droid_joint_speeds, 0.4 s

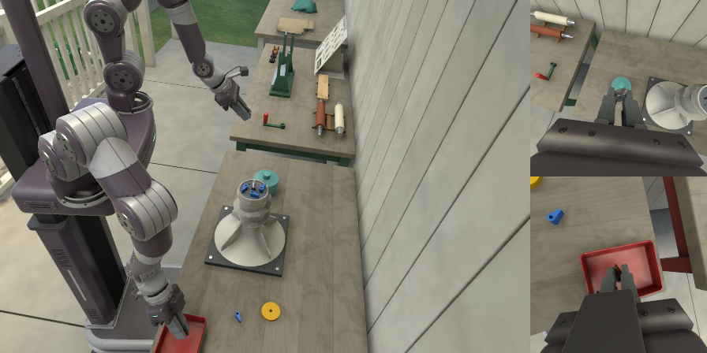R joints 39 50 69 85 1 -54 -31, 277 -369 57, 39 -33 -86, -21 -94 27, 13. L joints 8 -6 42 125 1 -19 166, 421 241 362, 61 9 -79, -3 -99 -14, 17. Torso joints 831. Base. Camera 424 -764 988, 6 74 -67, 100 -1 8

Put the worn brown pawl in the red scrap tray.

[-0.01, 0.26, -0.03, -0.24, 0.01, 0.00, 0.00, 1.00, 0.00, 0.00, 0.00, 0.00, 0.00, 0.00, 0.00, 1.00, 0.000, 0.000, 0.000, 0.000]
